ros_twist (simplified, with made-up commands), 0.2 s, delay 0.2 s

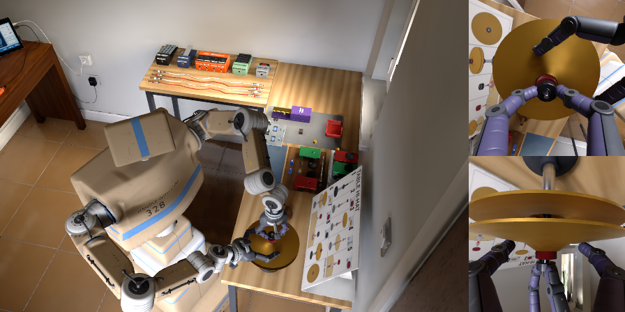R 455 116 169, 27 84 -47, -95 31 0, 90, tips 0 -53 146, 0 53 147. L 462 134 203, 1 0 -100, -70 -72 -1, 21, tips 0 19 144, 0 -19 145. Base. Camera 811 -486 1467, -41 50 -76, 79 62 -2

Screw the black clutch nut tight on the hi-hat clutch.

right_twist: {linear: {x: 0.000, y: 0.000, z: 0.000}, angular: {x: 0.00, y: 0.00, z: 0.00}}
right_gripper: {position: 0.091}
right_thumb: {thumb_x: 0.000, thumb_y: 0.000, thumb_z: 0.000}
right_index: {index_x: 0.000, index_y: 0.000, index_z: 0.000}
left_twist: {linear: {x: 0.000, y: 0.000, z: 0.000}, angular: {x: 0.00, y: 0.00, z: -0.02}}
left_gripper: {position: 0.027}
left_thumb: {thumb_x: 0.000, thumb_y: 0.030, thumb_z: 0.006}
left_index: {index_x: 0.000, index_y: -0.038, index_z: 0.010}
cmd_vel: {linear: {x: 0.000, y: 0.000}, angular: {z: 0.00}}
